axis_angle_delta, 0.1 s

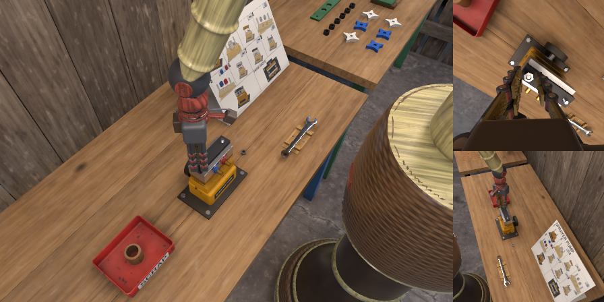R 573 41 196, 0 0 -100, 33 -94 0, 25. Camera 354 503 902, 18 -58 -80, -96 -29 0

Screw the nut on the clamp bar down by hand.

position: 0.0 -0.1 0.0; rotation: -0.02 0.00 1.00 32.0
